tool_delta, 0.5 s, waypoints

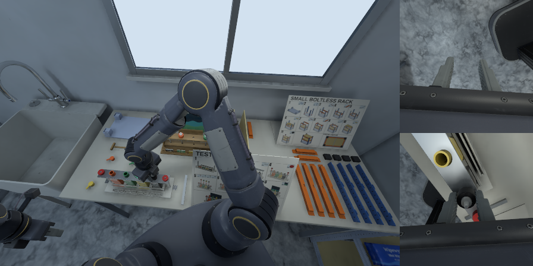R -208 660 270, 0 100 0, 50 0 87, 29. L -500 616 52, 0 100 0, 100 0 -9, 40. Base. Head -25 52. Camera 799, 0 79 61, 100 0 0

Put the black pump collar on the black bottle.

R499501501500501631490 L500500500 B500500500 E501500
